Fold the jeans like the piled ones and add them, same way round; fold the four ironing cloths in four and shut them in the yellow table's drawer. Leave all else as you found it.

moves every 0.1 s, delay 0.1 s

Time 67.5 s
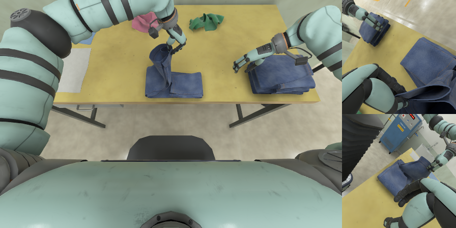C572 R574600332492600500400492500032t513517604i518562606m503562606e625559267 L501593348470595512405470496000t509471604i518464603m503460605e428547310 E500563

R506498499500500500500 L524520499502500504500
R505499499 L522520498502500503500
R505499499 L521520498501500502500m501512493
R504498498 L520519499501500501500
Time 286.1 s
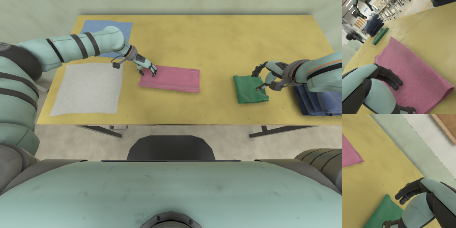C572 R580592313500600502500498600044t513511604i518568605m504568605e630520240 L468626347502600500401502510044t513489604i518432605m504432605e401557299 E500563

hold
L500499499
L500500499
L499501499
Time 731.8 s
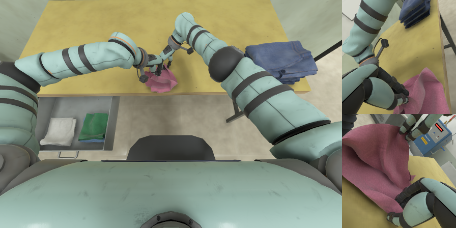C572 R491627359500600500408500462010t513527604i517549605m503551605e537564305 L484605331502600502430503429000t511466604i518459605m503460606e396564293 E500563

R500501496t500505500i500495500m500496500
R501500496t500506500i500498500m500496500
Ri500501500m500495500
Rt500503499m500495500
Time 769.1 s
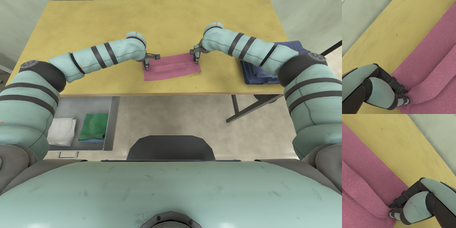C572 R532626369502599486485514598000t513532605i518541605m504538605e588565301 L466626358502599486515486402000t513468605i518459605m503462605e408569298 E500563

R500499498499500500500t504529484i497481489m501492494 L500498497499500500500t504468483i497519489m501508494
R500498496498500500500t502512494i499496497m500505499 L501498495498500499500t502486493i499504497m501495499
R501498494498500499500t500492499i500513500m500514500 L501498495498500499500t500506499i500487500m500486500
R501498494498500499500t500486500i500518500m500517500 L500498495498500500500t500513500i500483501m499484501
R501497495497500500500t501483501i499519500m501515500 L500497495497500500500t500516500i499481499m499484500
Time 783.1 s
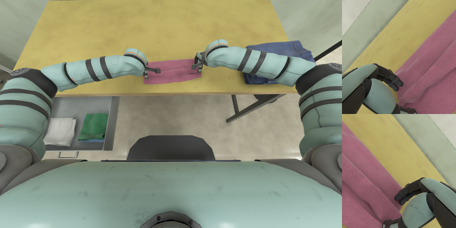C572 R533623355500600500487500599039t513513605i518565606m504566605e600566294 L467623346500600500513500401045t513491604i518434605m504434605e401571293 E500563

Rt500502500i500498500m500499500 L499499500t500495500m500502500
R500499498t500497501i500504501 Lt500491499i500504499m500504499
R500501498 L499501501t500498500i500499500m499500500
R500502499 L499502501m500499500
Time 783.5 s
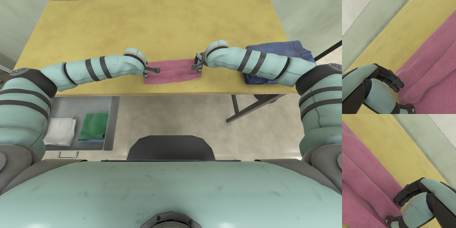C572 R533624355500600500487500599031t513518604i518561605m504563605e600566294 L466623347500600500513500401031t513483604i518439605m504438605e400571293 E500563

R500503499 L499502500m500498501
R500503498 L499503500
R500503498t500499500 L500504500
R500503499 L500503499
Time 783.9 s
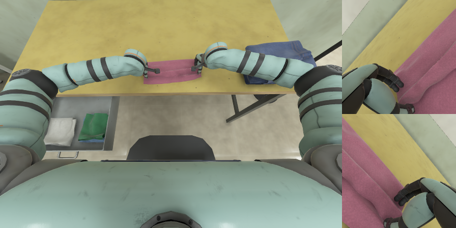C572 R533625355500600500487500599035t513516605i518563606m504564605e600567293 L466625347500600500513500401035t513484604i518437605m503436605e401572293 E500563

hold
Rt500499500
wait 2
R500498499t500505500i500494500m500495500 Lt500495500i500505500m500506500
R500497499
R500497499t500505500i500494500m500495500 L500499499m500506500
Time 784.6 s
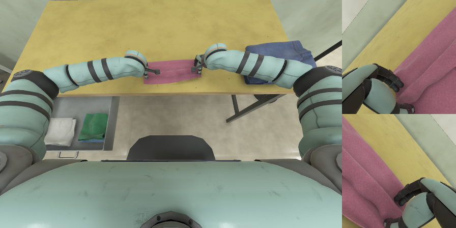C572 R533626355500600500487500599034t513516605i518563606m504563605e600568293 L466626347500600500513500401034t513484604i518438605m503437606e401572293 E500563

Rt500504500i500493500m500495500 Lt500496500i500504500m500506500
Rt500504500i500494500m500495500 Lt500496500i500504500m500506500
Rt500504500i500493500m500495500 Li500504500m500506499
Rt500504500i500493500m500495500 Lt499496500i500504500m500506499
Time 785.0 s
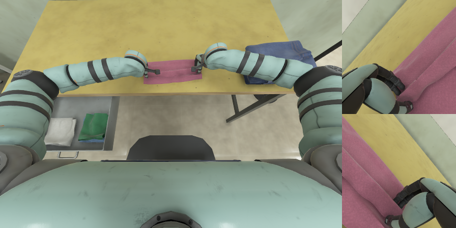C572 R533626355500600500487500599021t513522605i518554606m504556605e600568293 L466626347500600500513500401022t513478604i518443605m503445606e401572293 E500563

Rt500504500i500493500m500495500 Lt499496500i500504500m500505500
Rt500505500i500493500m500495500 Li500504500m500505500
Rt500505500i500493499m500495500 Lt500496500i500505500m500504500
Rt500505500i500492498m500495500 Lt500496500i500505500m500505500
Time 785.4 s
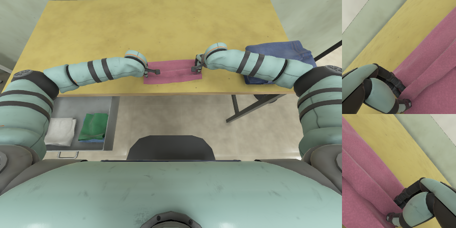C572 R533626355500600500487500599010t513526605i518547606m504551605e600568293 L466626347500600500513500401012t512474604i518448605m503451605e401572293 E500563

Rt500505500i500493498m500495500 Lt500496500i500505500m500505500
Rt500505500m500494500 Lt500495500i500505500m500505500
Rt500506500m500494500 Lt500495500i500505500m500505500
Rt500508500m500494500 Lt500495500i500505500m500506500
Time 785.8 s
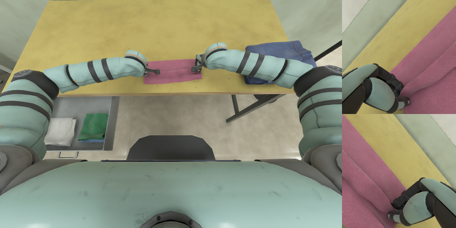C572 R533626355500600500487500599001t513529605i519541605m504545606e600568293 L466626347500600500513500401002t513470605i518454605m503457606e401572293 E500563

Rt500506499m500498499 Lt500494500i500506499
Rt501520493i498488495m500493496 Lt500493500i500506499
Rt503533484i496480490m501488493 Lt501489497i499507498m501505497
Rt505540477i496475485m501485491 Lt503475490i498515493m501510494
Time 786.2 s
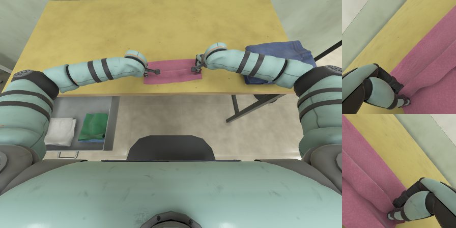C572 R533626355500600500487500599000t512530606i518541605m503543606e600568293 L466626347500600500513500401000t512470606i518457606m503459607e401572293 E500563

R500496500m502486492 L499497500t505464480i497523487m502514491
R499491502 L499492503t505461478i497524486m501515491
R499487505t505537478 L499487505t505462478
R499485507 L499485506
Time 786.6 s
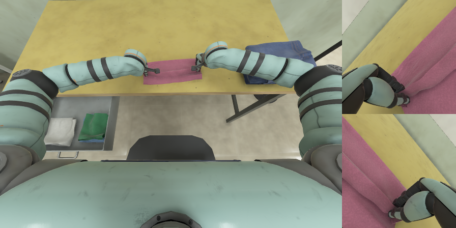C572 R533624355500600500487500599000t513533605i518541605m503541605e600567294 L466625348500600500513500401000t513467605i518458605m504460606e401571293 E500563

R499485507 L499485507
R499485506 L499485507
R499484506 L499485506
R499486506 L500486505
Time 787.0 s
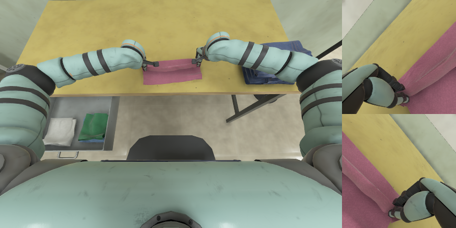C572 R533618359500600500487500599000t513533605i519541605m503540605e599564295 L465619351500600500513500401000t513466605i518458605m503461606e401568294 E500563

R499489504 L500489504
hold
hold
L500498499
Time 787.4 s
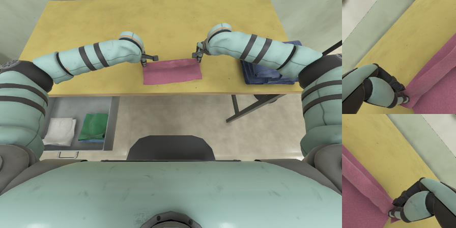C572 R532614361500600500487500599000t513533605i519541605m503540605e598561296 L465615353500600500513500401000t513466605i518458605m503461606e401566295 E500563

hold
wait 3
R500498499
R500499499 L500499498
R500503497501500500500 L500502496501500500500
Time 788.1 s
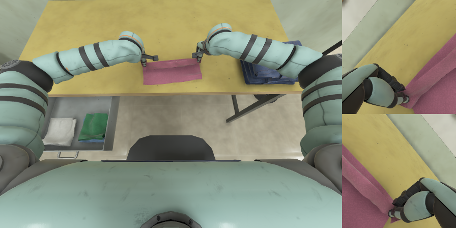C572 R532614361500600500487500599000t513533605i519541605m503540605e598562296 L465615353500600500513500401000t513466605i518458605m503461606e401566295 E500563

R500507494 L500506494502500500500
R501509492502500500500 L500509493502500500500
R501510492503501501500 L501510492502501500500
R501510492502501501500 L501509491502501500500e500505498
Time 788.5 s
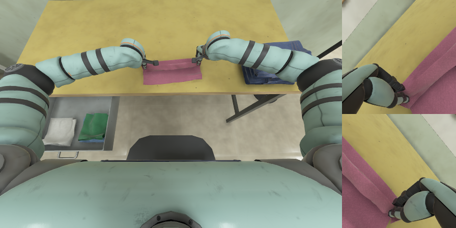C572 R533618358500600502487498599000t513533605i519541605m503540605e599564295 L465618351500600503513503401000t513466605i518458605m503461606e400568294 E500563

R501510492502500500500 L501509491502500501500e500505498
R501510492502500500500 L501509493502500501500e501506497
R500507494502500500500 L501507494502500500500
R500503496 L500503496
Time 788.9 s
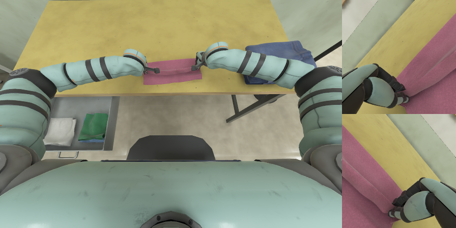C572 R533623356499600505487495599000t513533605i519541605m503540605e600568293 L466623348499600506513506401000t513466605i518458605m503461606e400571293 E500563

hold
hold
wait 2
Rt504535480i495477486m501490493 Lt504466480i497523487m502512492
Rt502523489i498488494m501499497 Lt503478489i498512494m501503496
